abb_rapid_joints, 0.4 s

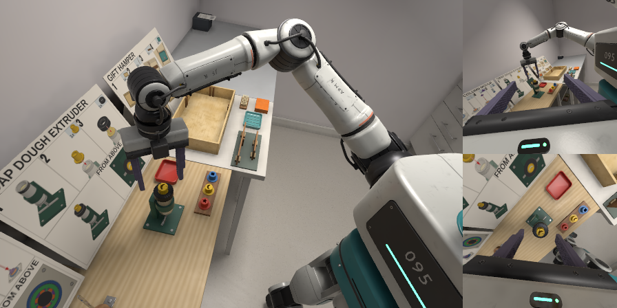R joints -48 143 39 76 -52 79 96, 535 -327 198, 0 1 -100, -97 -24 0, 84. L joints 12 61 8 136 129 -49 138, 347 101 348, 22 -97 -7, -97 -21 -10, 128. Torso joints 366. Base. Camera 497 73 721, -21 -65 -73, -98 19 12
T_ROB_R: MoveAbsJ [-48.1,143.0,39.3,75.8,-52.4,79.3,96.2], vmax, fine, tool0;
T_ROB_R: g_MoveTo 84.2;
T_ROB_L: MoveAbsJ [11.6,61.2,8.0,135.9,128.6,-48.9,137.9], vmax, fine, tool0;
T_ROB_L: g_MoveTo 128.0;
Set_torso [366.0];
Set_base [0.0,0.0,0.0];

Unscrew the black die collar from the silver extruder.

T_ROB_R: MoveAbsJ [-51.5,141.4,39.5,78.5,-55.2,75.1,102.3], vmax, fine, tool0;
T_ROB_R: g_MoveTo 70.2;
T_ROB_L: MoveAbsJ [11.3,61.1,8.2,135.9,128.6,-49.0,137.7], vmax, fine, tool0;
Set_base [-0.3,0.0,0.0];
